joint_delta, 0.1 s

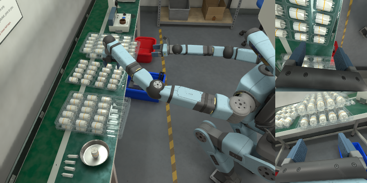R joints 69 3 -69 65 -158 24 -140, 814 137 50, 75 64 -17, 65 -76 0, 82. L joints 101 40 -85 41 87 -105 -53, 766 547 167, 0 0 -100, -82 -58 1, 74. Torso joints 8. Camera -209 1147 1119, 53 -44 -73, -65 -76 -1

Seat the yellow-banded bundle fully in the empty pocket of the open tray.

R499502499504501500502500
